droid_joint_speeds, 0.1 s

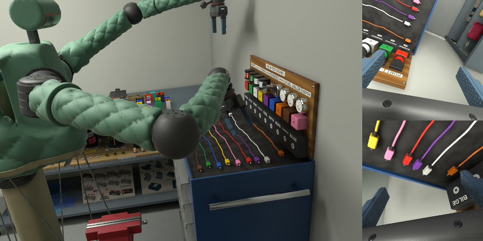R joints 82 53 -84 113 -121 104 -69, 769 -328 125, 25 -41 -88, 82 57 -2, 110. L joints 118 31 -102 75 112 -98 43, 901 178 441, 0 0 -100, 0 100 0, 110. Torso joints 760. Camera 293 -1282 587, 22 90 -37, 96 -28 -10

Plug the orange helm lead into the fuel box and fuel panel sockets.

[0.13, -0.06, -0.17, 0.01, -0.20, 0.02, 0.05, 0.00, 0.00, 0.00, 0.00, 0.00, 0.00, 0.00, 0.00, 0.00, 0.003]
